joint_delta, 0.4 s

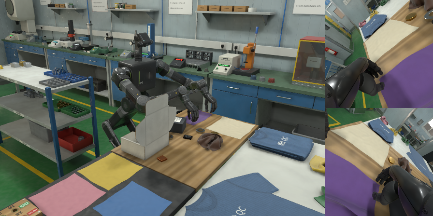R joints 66 10 -69 87 28 -88 65, 546 29 858, -1 0 -100, 100 1 -1, 32, tips 14 23 124, 22 70 126, 4 69 126, -13 70 122, -27 71 109. L joints 46 43 -39 101 36 -79 38, 551 256 858, -1 0 -100, -100 -1 1, 21, tips 13 -29 124, 23 -65 127, 3 -64 126, -12 -64 122, -28 -66 109. Torso joints 267. Base. Camera 1576 -1503 1659, -61 70 -36, 75 66 1

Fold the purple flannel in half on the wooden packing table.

R495502500498497509501499t501501500i499499500m500500500r500500500l500500500 L495500499498497506500498t502498501i499501500m500501499r500500500l500500500 B500500500
